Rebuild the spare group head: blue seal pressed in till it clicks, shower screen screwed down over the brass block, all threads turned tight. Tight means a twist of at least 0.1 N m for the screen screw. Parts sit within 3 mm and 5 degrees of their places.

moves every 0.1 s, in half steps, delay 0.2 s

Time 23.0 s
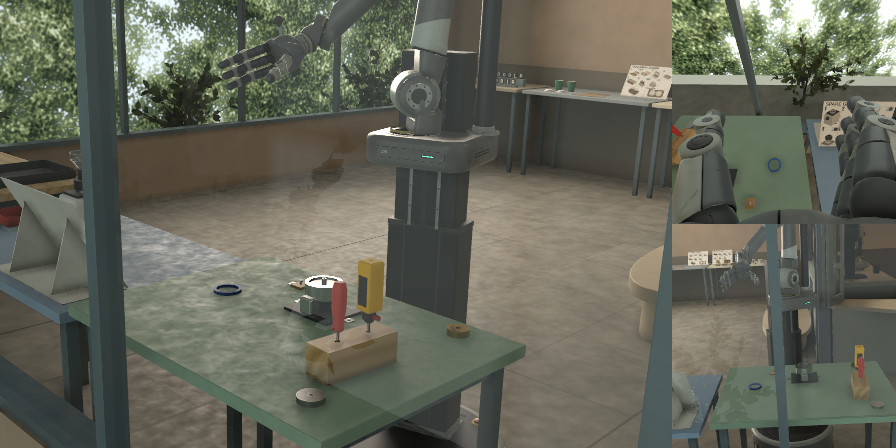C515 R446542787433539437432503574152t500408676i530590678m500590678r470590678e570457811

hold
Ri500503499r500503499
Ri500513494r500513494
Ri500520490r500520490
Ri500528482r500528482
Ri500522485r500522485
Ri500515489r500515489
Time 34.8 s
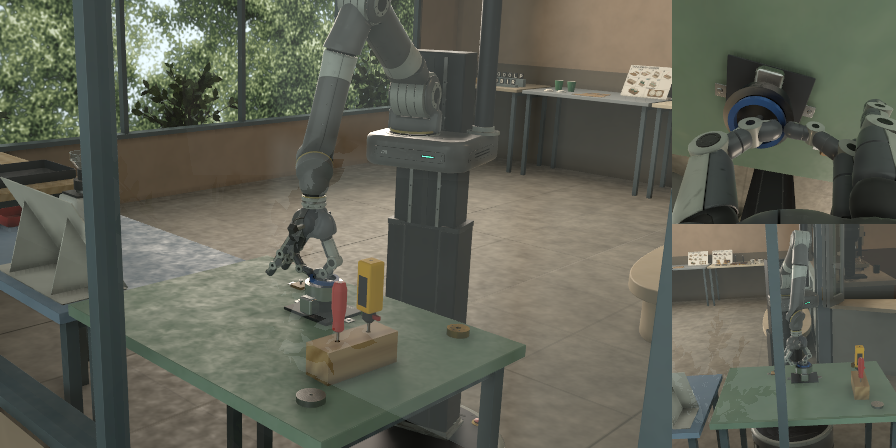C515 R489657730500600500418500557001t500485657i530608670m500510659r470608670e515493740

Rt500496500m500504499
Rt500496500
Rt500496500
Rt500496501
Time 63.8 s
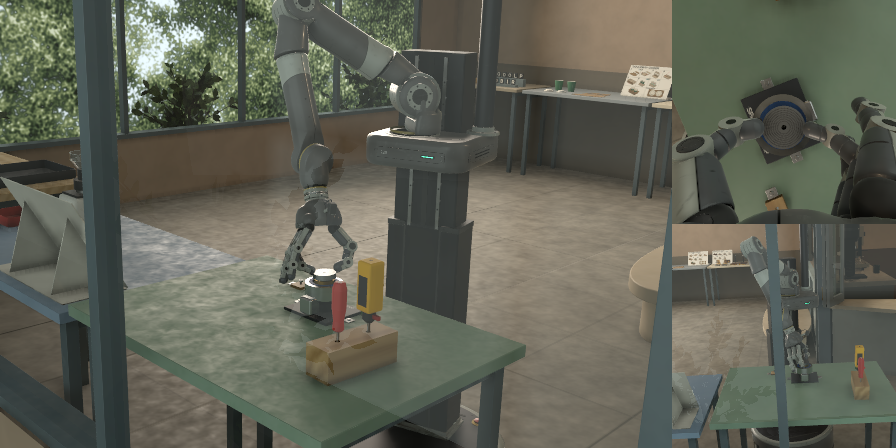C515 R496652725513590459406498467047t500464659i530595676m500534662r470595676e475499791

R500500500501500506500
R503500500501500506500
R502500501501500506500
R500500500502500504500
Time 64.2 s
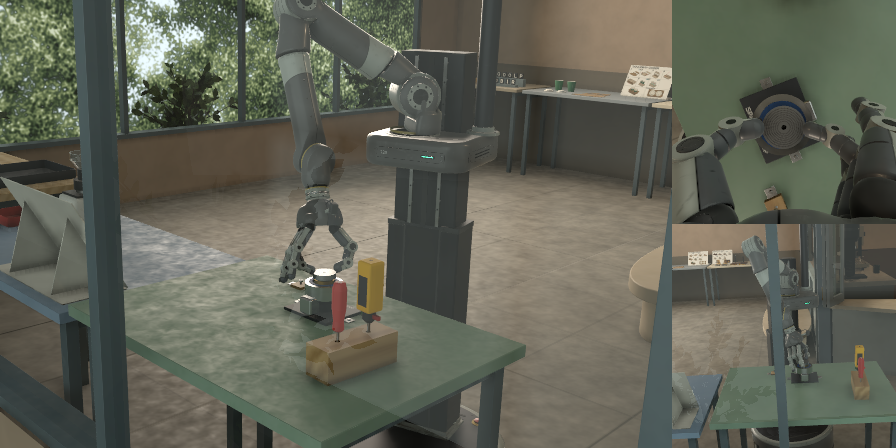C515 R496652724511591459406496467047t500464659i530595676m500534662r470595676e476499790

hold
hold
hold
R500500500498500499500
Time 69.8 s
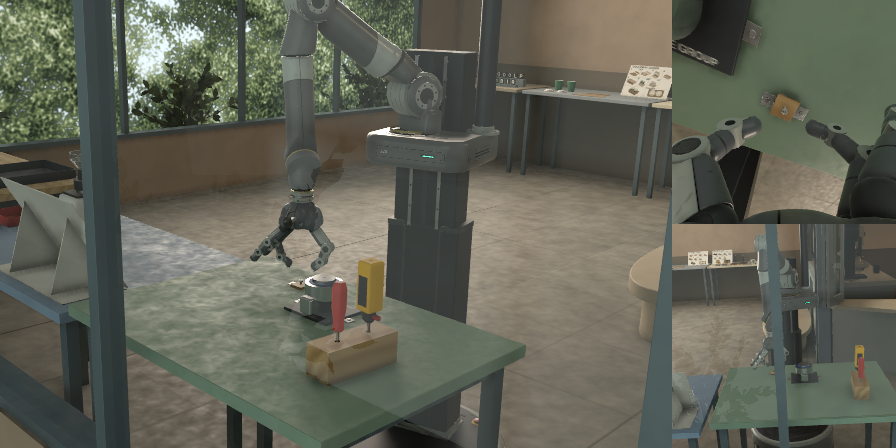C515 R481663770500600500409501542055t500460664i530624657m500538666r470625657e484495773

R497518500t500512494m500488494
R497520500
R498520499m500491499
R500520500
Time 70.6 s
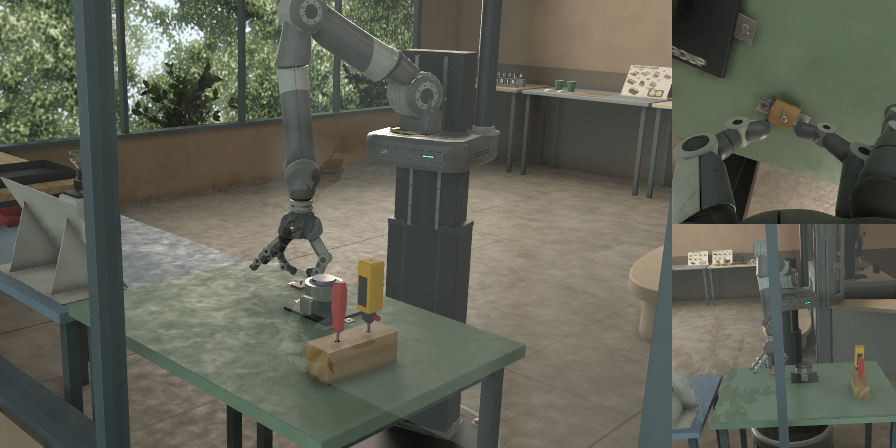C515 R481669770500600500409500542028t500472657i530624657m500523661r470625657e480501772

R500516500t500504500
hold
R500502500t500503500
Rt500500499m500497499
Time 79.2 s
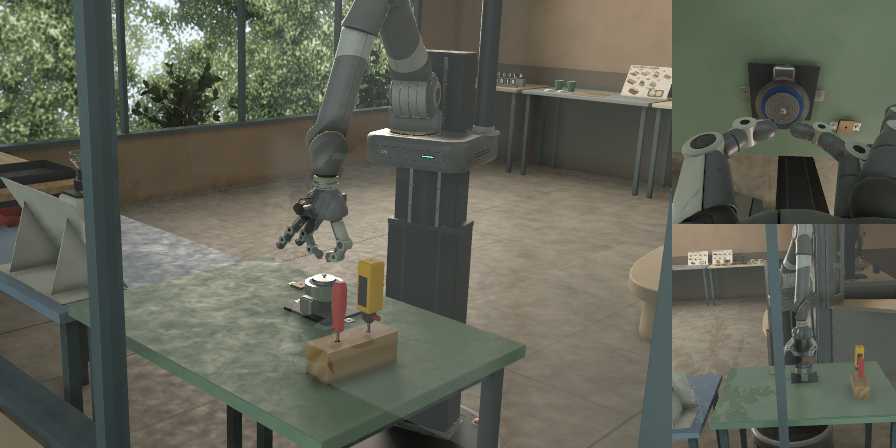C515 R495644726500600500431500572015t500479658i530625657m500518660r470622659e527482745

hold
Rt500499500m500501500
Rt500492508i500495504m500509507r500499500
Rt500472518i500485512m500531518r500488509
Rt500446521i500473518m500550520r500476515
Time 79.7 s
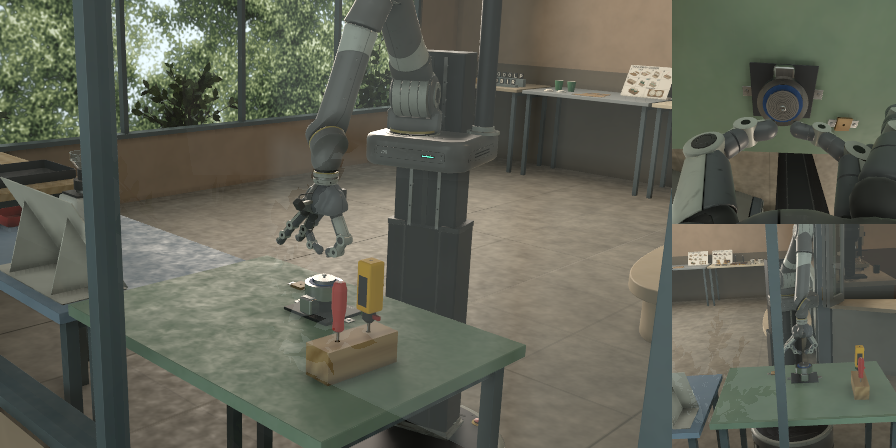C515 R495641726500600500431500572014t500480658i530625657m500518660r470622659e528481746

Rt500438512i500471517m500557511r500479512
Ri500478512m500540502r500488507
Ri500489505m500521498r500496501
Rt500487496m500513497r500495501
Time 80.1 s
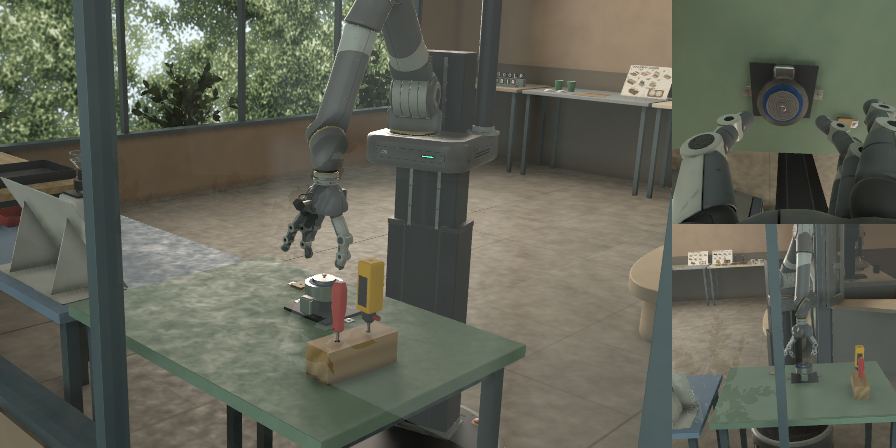C515 R495641726500600500431500572104t500437680i530602673m500564682r470599676e528481746

hold
R503500500t500500498i500495500m500499498r500492500
R513496490496500505500t500510499i500488500m500489500r500487500
R525490476492502511500i500488500m500488500
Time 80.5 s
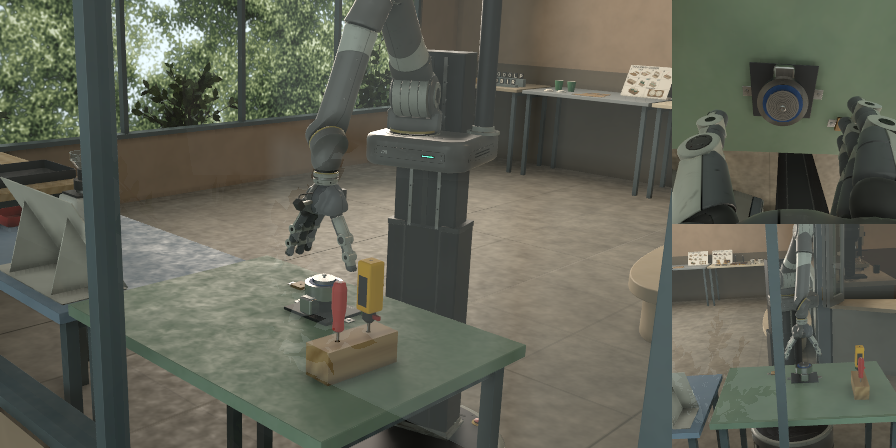C515 R495641726500600500431500572152t500410677i530591678m500589679r470591678e528481746

R543484462487502518500t500510500i500489500m500489500r500489500
R556480449480502523500t500508500i500489500m500489500r500489500
R560478440478502526500t500507500i500489500m500489500r500489500
R559478434477502528500t500506500i500489500m500489500r500489500
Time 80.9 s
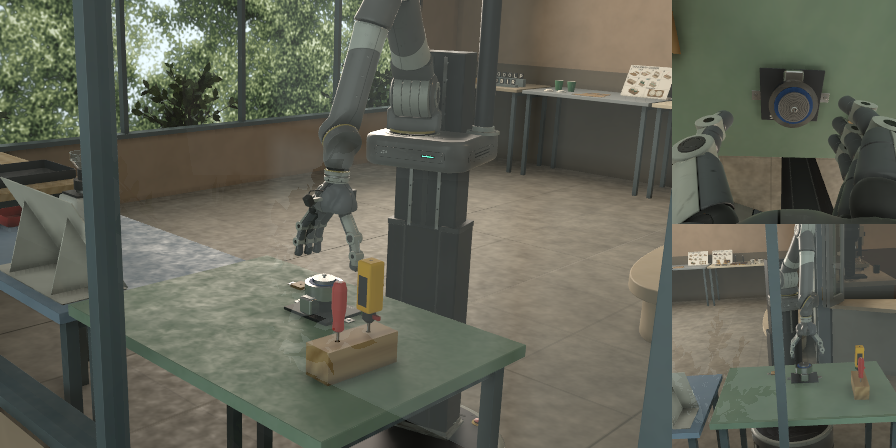C515 R501639720492600494431499573134t500420676i530578678m500577678r470578678e534478747

R559478432475502526500t500506500i500489500m500489500r500489500
R553478430475504526500t500507500i500489500m500489500r500489500
R547478428477504528500t500508499i500489500m500489500r500489500
R545476424477502528500t500509499i500488500m500489500r500489500
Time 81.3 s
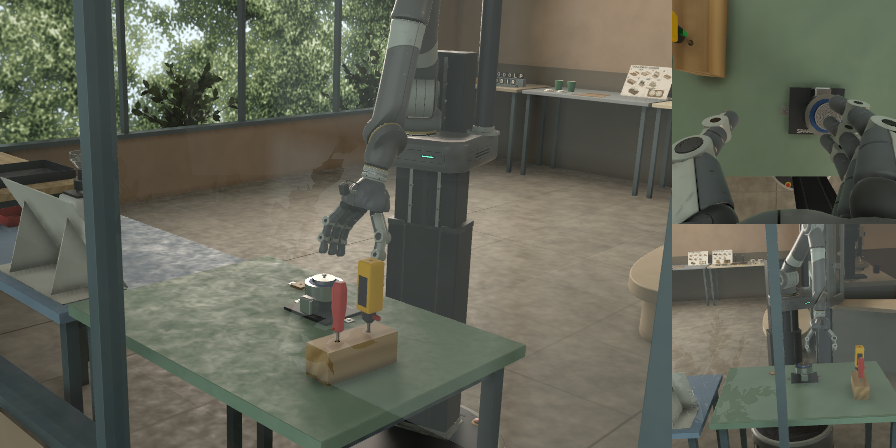C515 R513634706473594478433498574113t500427677i530565678m500563678r470565678e551476746

R540478420476502529500t500510499i500488500m500488500r500488500e602530484
R534478418476502529500t500510500i500488500m500488500r500488500
R531480416476502529500t500510500i500489500m500489500r500488500
R526480412476504529500t500511500i500495500m500495500r500495500
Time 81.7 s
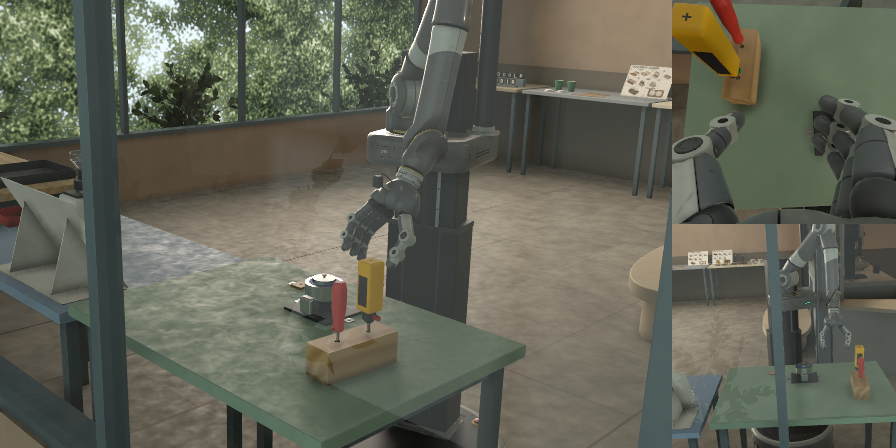C515 R523629689454581463435499576091t500436676i530551678m500550678r470551678e572480743

R521480416477504528500t500510500i500495500m500496500r500495500
R516482422478502526500t500511500
R510486440483500520500t500502500i500499500m500499500r500499500
R506492459488500513500t500506499i500495499m500495499r500495499
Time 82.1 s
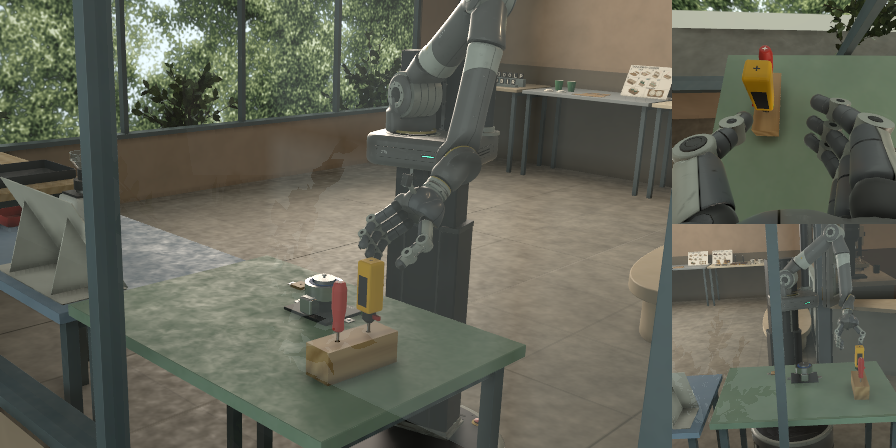C515 R528624670439562451437499578071t500447676i530542678m500541678r470542678e590491740

R501496478492500507500t500502500i500499500m500499500r500499500
Rt500505500
Rt500505500
Rt500508499i500497499m500497499r500497499
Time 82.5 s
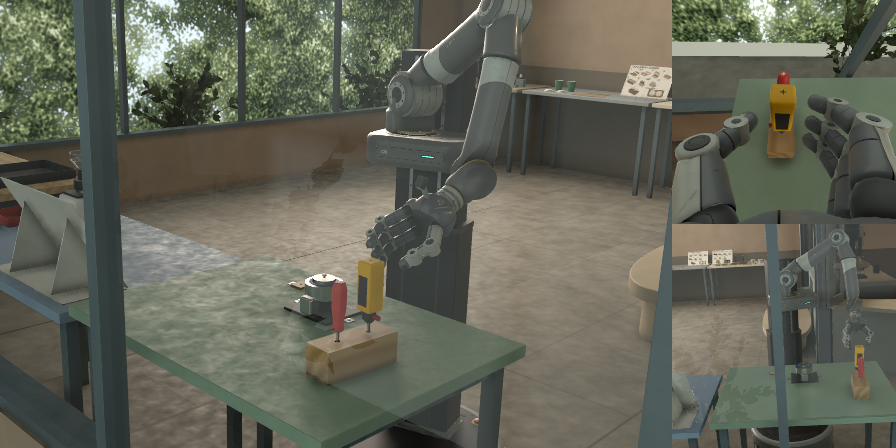C515 R530622660432551447438500578063t500453676i530539678m500538678r470539678e596498737

R498502499t500503500i500501500m500501500r500501500
R490512493i500501500r500501500
R479524484502498501500
R468534476
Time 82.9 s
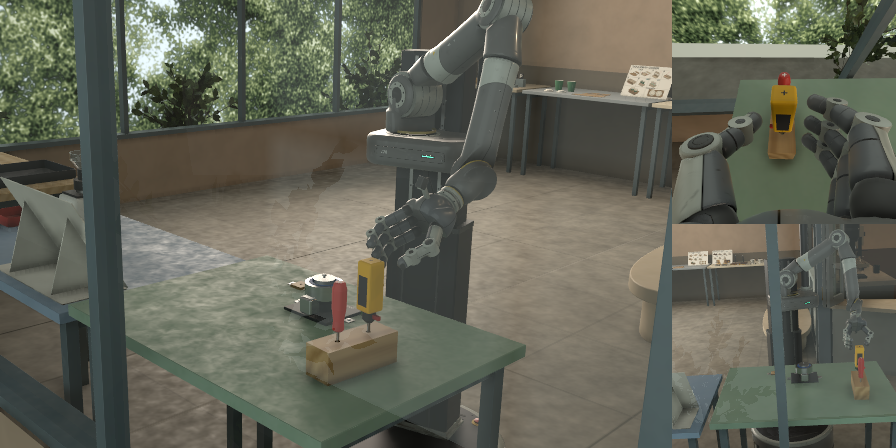C515 R530622660432550446438500578055t500459675i530538678m500537678r470538678e596499737

R462538471500498500500
R466534475
R474526481500498500500
R487514490
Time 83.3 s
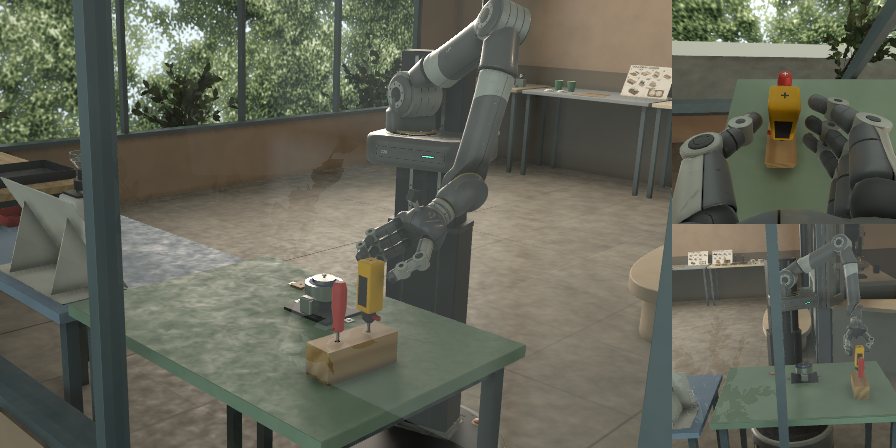C515 R525627656432550446437499578057t500458676i530539678m500539678r470539678e594506730

hold
hold
hold
hold
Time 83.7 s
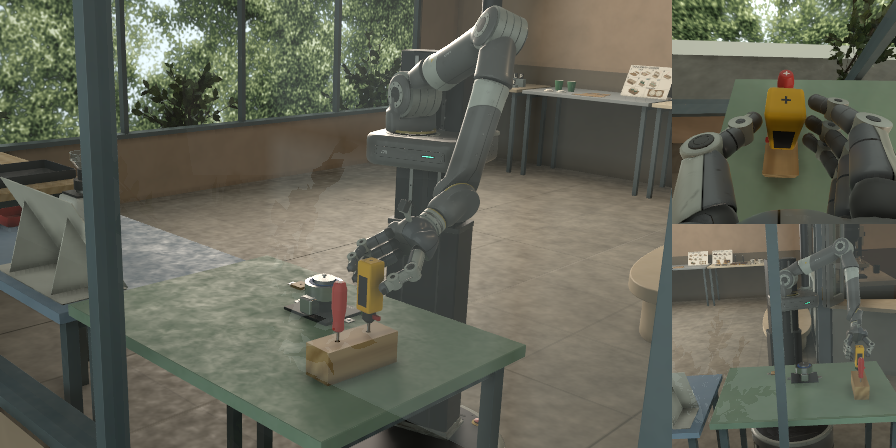C515 R520632652433550445436499577057t500458676i530539678m500539678r470539678e592510727

Rt500507500i500492500m500492500r500492500
Rt500512500i500488500m500488500r500488500
Rt500512500i500488500m500488500r500488500
Rt500512500i500488500m500487500r500488500
Rt500501500i500499500m500499500r500499500
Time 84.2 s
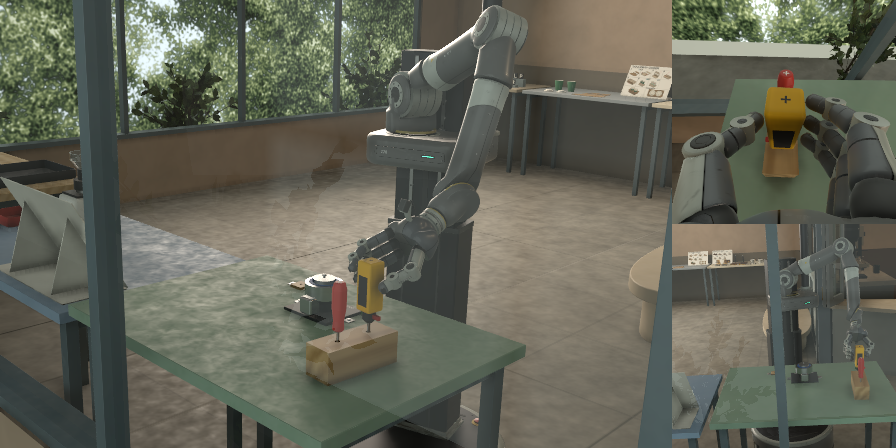C515 R520632652433550445436499577048t500463676i530534678m500534678r470534678e592510727

Rt500510497i500496498m500496498r500496498
Rt500521492i500491496m500491496r500491496
R498500499t500530488i500485495m500485495r500485495
R498496499t500528489
R500486500t500528489m500484495r500484495
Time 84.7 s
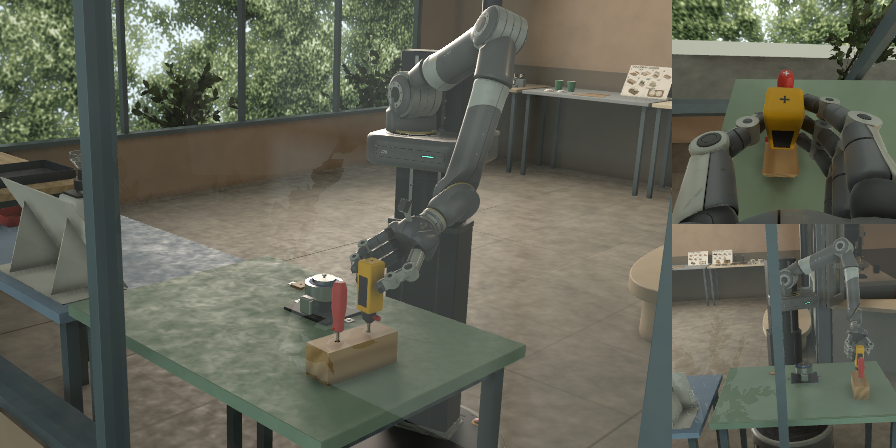C515 R520632652433550445436499577038t500468676i530529678m500529678r470529678e592510727

R500472500
R500458500i500485496
R500450500
R500446500
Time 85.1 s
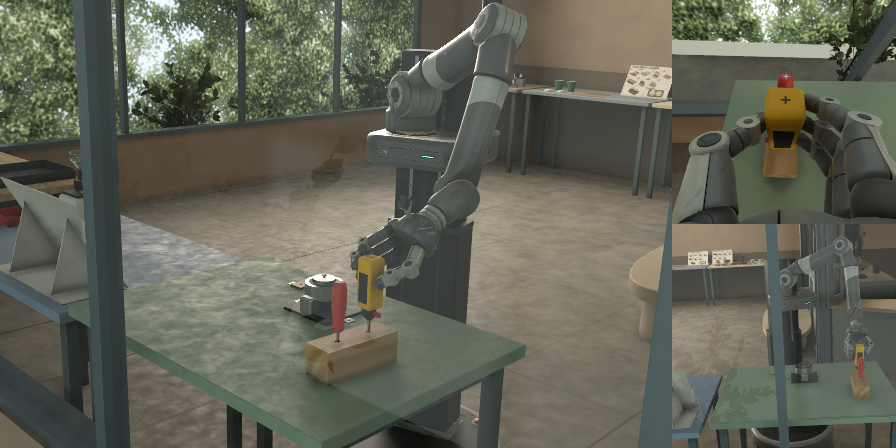C515 R520629652433550445436499577036t500469675i530528678m500528678r470529678e592507728

R500446500
R500450500
R499460502
R500472500
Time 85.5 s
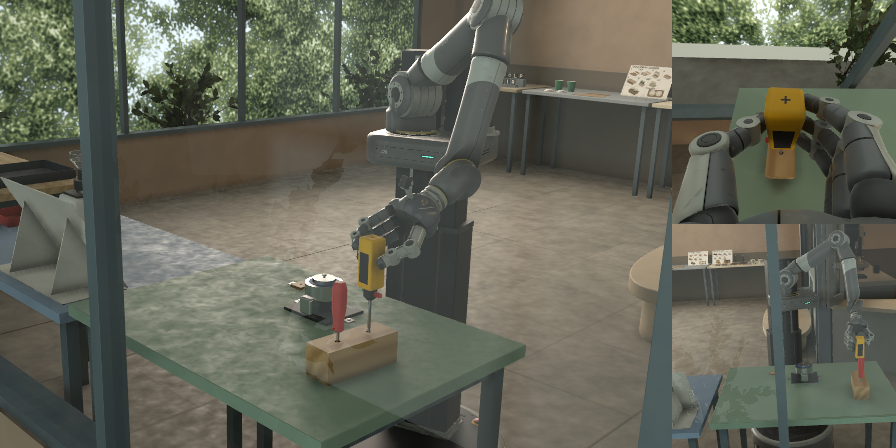C515 R520618652433550445436499577036t500469675i530528678m500528678r470528678e590498734

R500482500
hold
R500496500
hold
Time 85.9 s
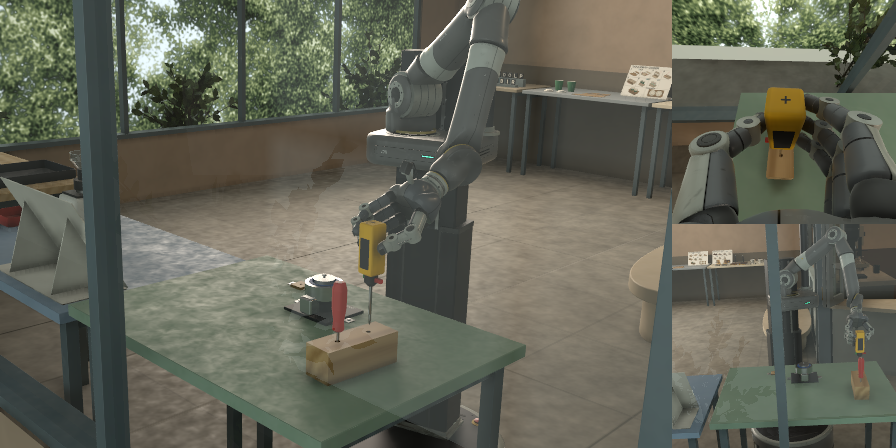C515 R520612652433550445436499577036t500469675i530528678m500528678r470528678e589493737

hold
R497486510500504500500
R495472524500508500500
R487472550498516499500
R478480576500526500500
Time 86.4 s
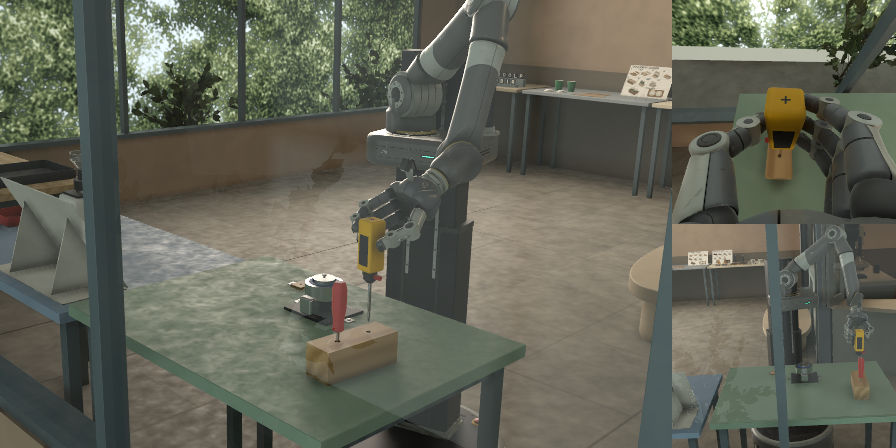C515 R520610653432550447438499578036t500469675i530528678m500528678r470528678e589492738

R471486591500532500500
R471490596500536500500
R468494599499536502500
R470494600500536503500
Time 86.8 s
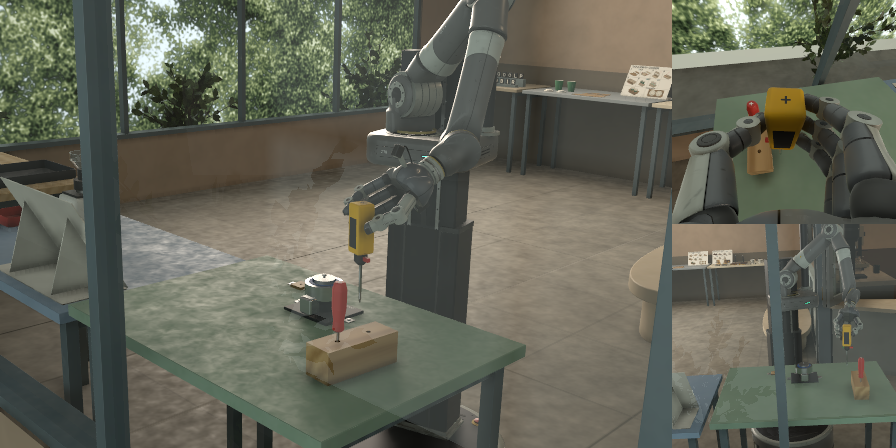C515 R516606667424550458451500587036t500469675i530528678m500528678r470528678e589487744

R470494600502536501500
R468496599500536500500
R468496599500536500500
R469496597502536501500
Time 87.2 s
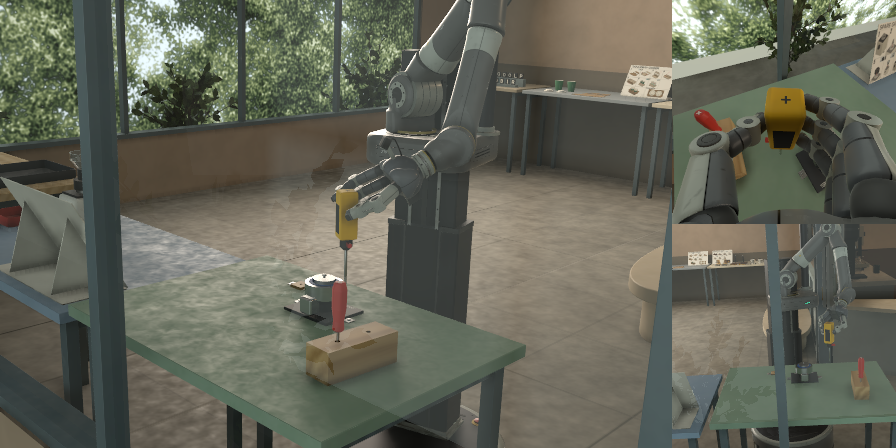C515 R508604692415550482479500598036t500469675i530528678m500528678r470528678e589484747

R471496588502534501500
R473500580500530500500
R477504570500526500500
R481510558502522501500
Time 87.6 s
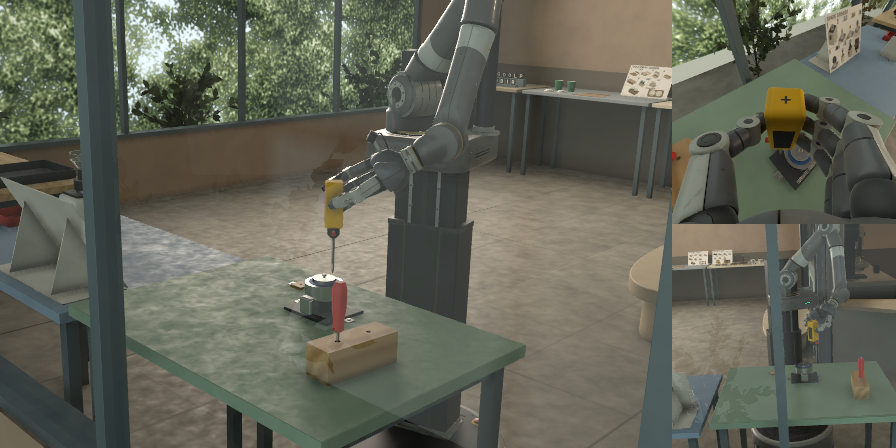C515 R502604711413550501501500600036t500469675i530528678m500528678r470528678e587481748

R488516539502516501500
R494520518500508500500
R497514508500504500500
hold
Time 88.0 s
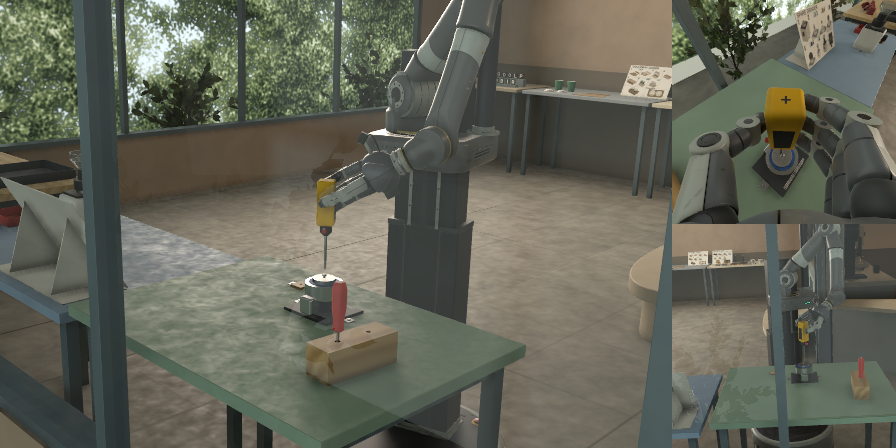C515 R498606724415550515517500599036t500469675i530528678m500528678r470528678e586483746

hold
hold
R500504500
R499512502501500498500
R500512503
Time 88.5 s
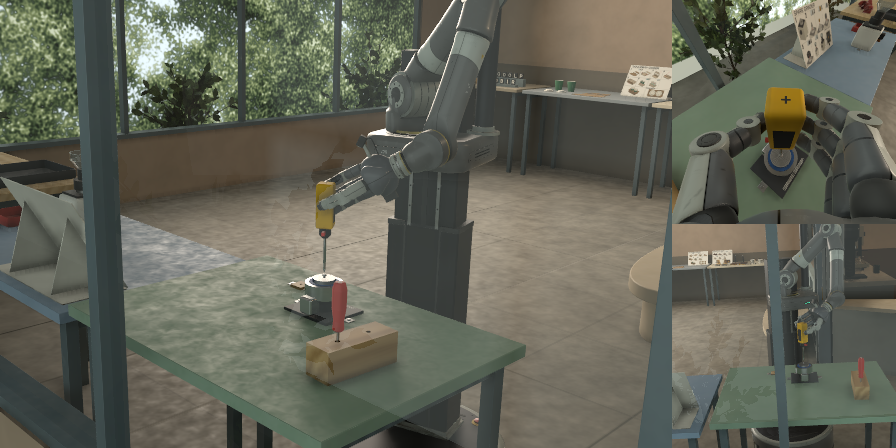C515 R498608725415550516519500598036t500469675i530528678m500528678r470528678e586484744

R500510503
R502512501
R500514500
R501516498
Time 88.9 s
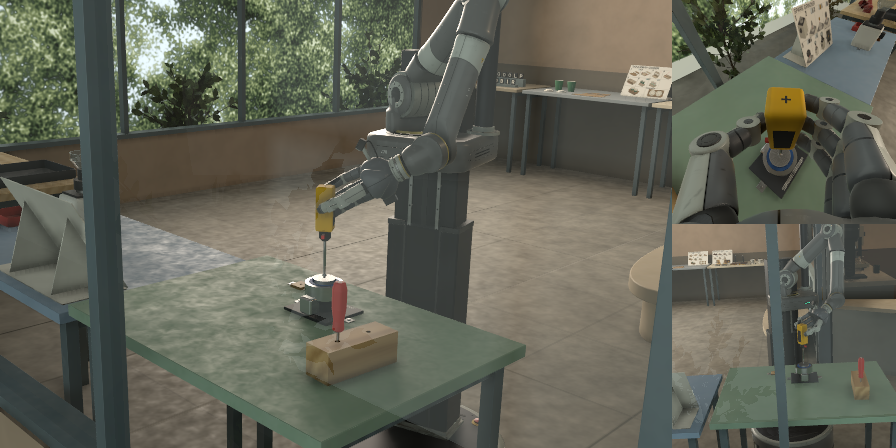C515 R498610725415550517519499598036t500469675i530528678m500528678r470528678e586486743

hold
hold
R498516499
hold
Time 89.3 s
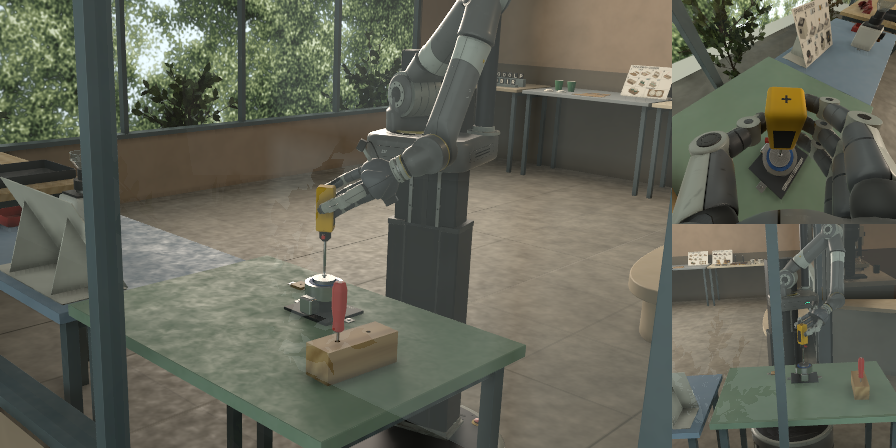C515 R498610725415549516519499598035t500470675i530529678m500529678r470528678e587487742

hold
hold
hold
R500516500
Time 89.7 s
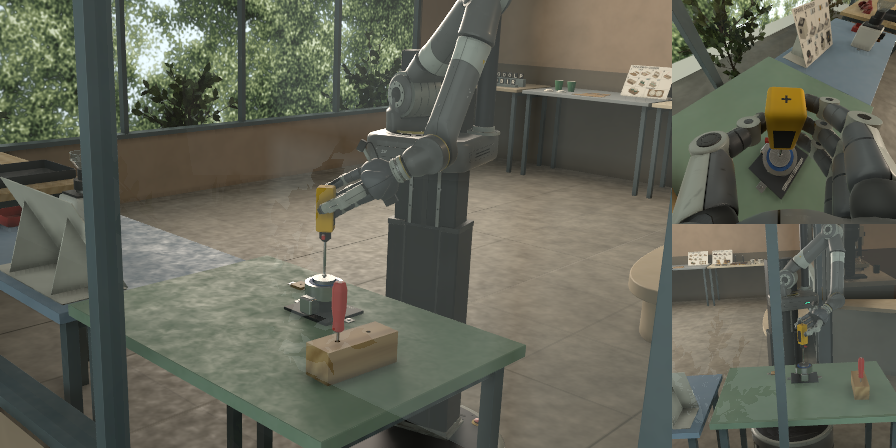C515 R498611725415549516518499598035t500470675i530529678m500528678r470528678e587487742

hold
hold
hold
R498516499
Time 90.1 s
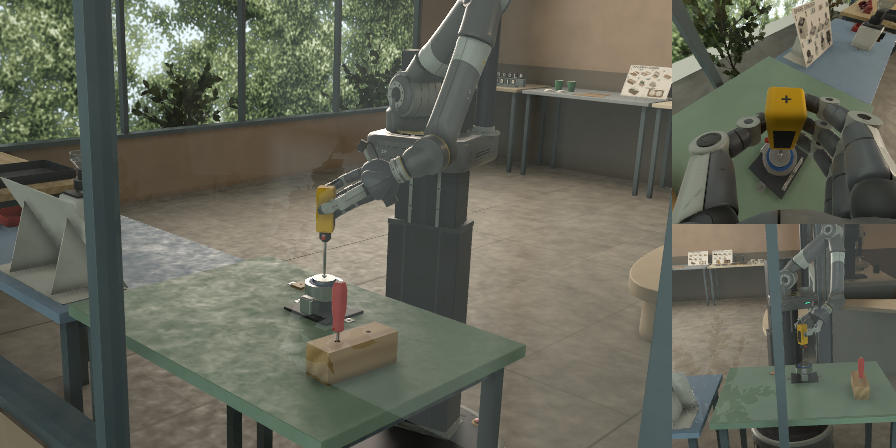C515 R498611725415549516518499598035t500470675i530529678m500528678r470528678e587487742

hold
hold
hold
R500516500
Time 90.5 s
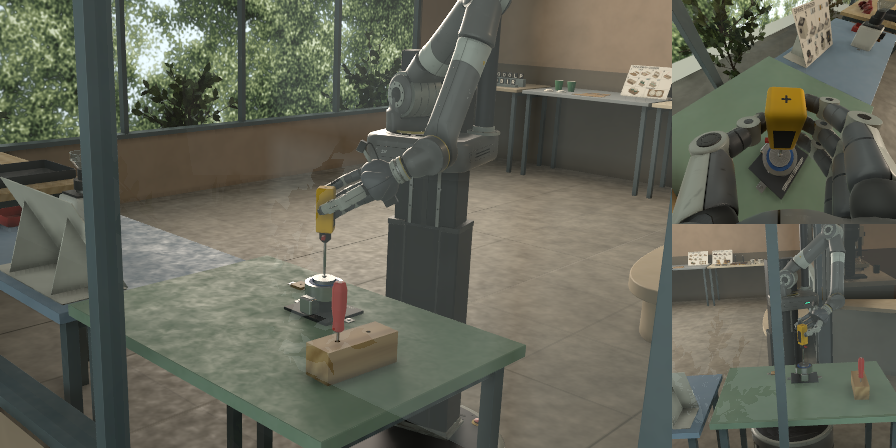C515 R498611725415549516518499598035t500470675i530529678m500529678r470528678e587487742

hold
hold
hold
hold
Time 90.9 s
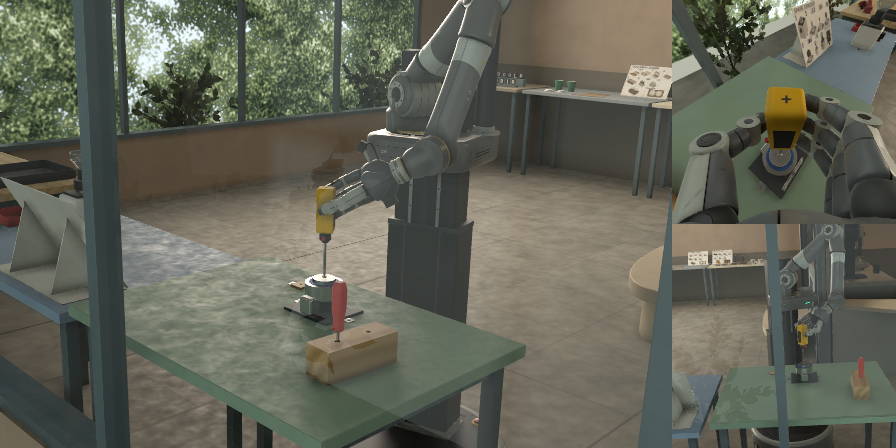C515 R498611725415549516518499598035t500470675i530529678m500528678r470528678e587487741

R498516499
hold
hold
hold
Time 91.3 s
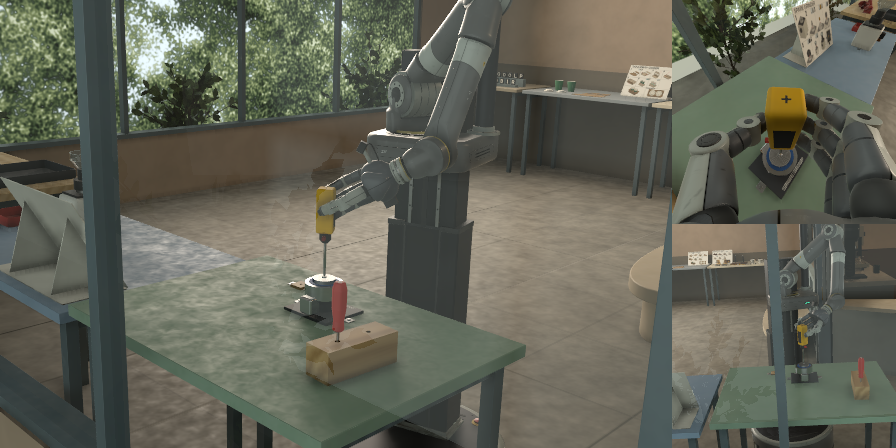C515 R498612725415549516518499598035t500470675i530529678m500529678r470528678e587488741

R499514502
hold
hold
hold
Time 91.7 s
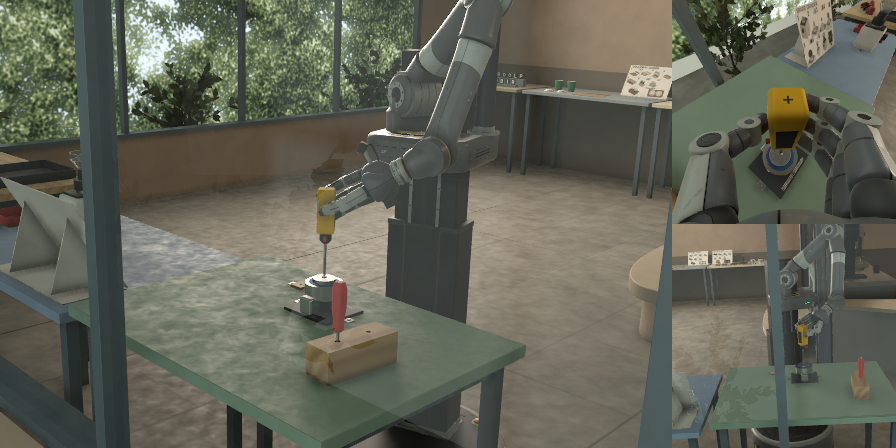C515 R498612725414549515517499599035t500471674i530529678m500530678r470531678e587488741

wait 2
R499508502
R499504502
R497496500498504499500
R498488499
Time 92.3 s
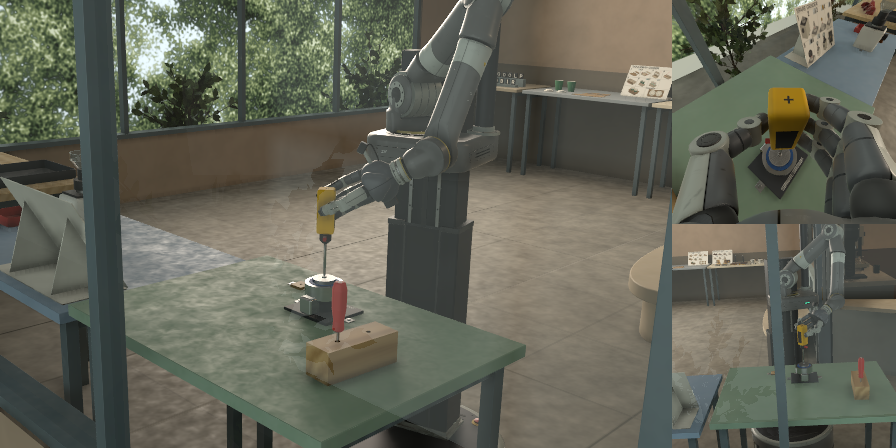C515 R498612725414550515517499599035t500471674i530529678m500530678r470531678e587488742

R501472496500502500500
R505458484499498502500
R515452454499486502500
R529474424498476499500
